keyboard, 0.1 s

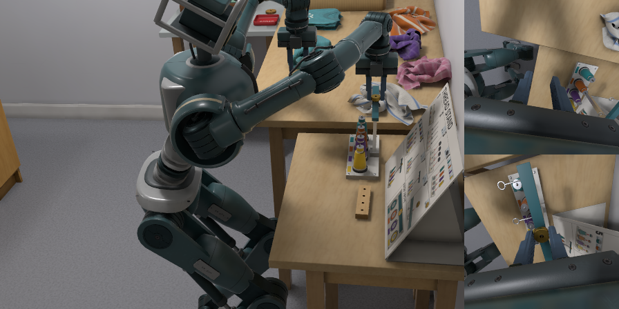R 329 813 1606, 0 100 0, 98 0 -21, 25. L 129 783 1774, 0 100 0, 98 0 -21, 32. Base. Camera 1021, -5 52 86, 100 9 0

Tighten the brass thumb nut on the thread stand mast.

R> x8
